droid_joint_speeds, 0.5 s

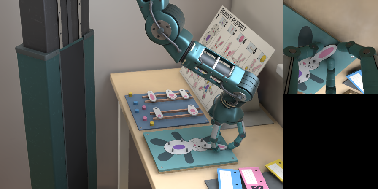R joints -14 18 47 32 -90 48, 375 135 25, 0 0 -100, 75 -66 0, 34, tips 0 -26 153, 21 12 152, -22 12 153. Torso joints 835. Base. Camera 722 -1007 831, -42 77 -48, 87 49 3

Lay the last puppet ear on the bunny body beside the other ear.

[0.00, -0.06, 0.21, 0.00, -0.13, 0.08, 0.76, 0.000, 0.000, 0.000, 0.002, 0.001, 0.000, -0.002, 0.001, 0.000, 0.000, 0.000, 0.000, 0.000]
